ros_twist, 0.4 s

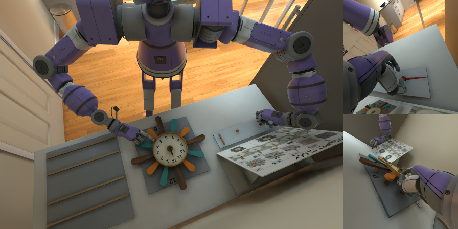R 355 -85 18, 21 48 -85, 35 78 52, 0, tips 33 78 95, 29 110 121, 5 40 64, -10 37 58. L 252 534 23, 0 0 -100, 68 74 1, 14, tips 18 -26 106, 17 -68 108, 6 -43 74, -10 -40 66. Base. Camera 625 34 785, -48 3 -88, 0 100 3

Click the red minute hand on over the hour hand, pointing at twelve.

right_twist: {linear: {x: 0.001, y: 0.001, z: 0.000}, angular: {x: 0.00, y: 0.00, z: 0.00}}
right_gripper: {position: 0.000}
right_thumb: {thumb_x: 0.000, thumb_y: 0.000, thumb_z: 0.000}
right_index: {index_x: 0.000, index_y: -0.003, index_z: 0.003}
right_middle: {middle_x: 0.000, middle_y: 0.000, middle_z: 0.000}
right_ring: {ring_x: 0.000, ring_y: 0.000, ring_z: 0.000}
left_twist: {linear: {x: 0.008, y: -0.008, z: -0.048}, angular: {x: -0.02, y: 0.01, z: 0.00}}
left_gripper: {position: 0.014}
left_thumb: {thumb_x: 0.000, thumb_y: 0.000, thumb_z: 0.000}
left_index: {index_x: 0.000, index_y: 0.000, index_z: 0.000}
left_middle: {middle_x: 0.000, middle_y: 0.000, middle_z: 0.000}
left_ring: {ring_x: 0.000, ring_y: 0.000, ring_z: 0.000}
cmd_vel: {linear: {x: 0.000, y: 0.000}, angular: {z: 0.000}}
